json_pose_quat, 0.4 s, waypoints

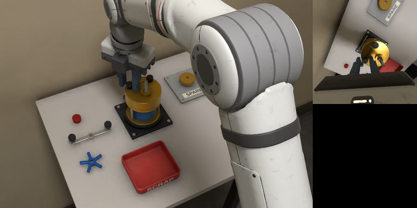R 649 -2 117, 0 0 -100, -80 -60 0, 26. Camera 92 220 763, 56 -30 -77, -44 -90 3
{"arm": {"position": [0.649, -0.002, 0.117], "rotation": [0.002, 0.894, -0.448, 0.000], "gripper": 0.026}}

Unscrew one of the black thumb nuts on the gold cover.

{"arm": {"position": [0.648, -0.002, 0.117], "rotation": [0.002, 0.873, -0.487, 0.001], "gripper": 0.000}}
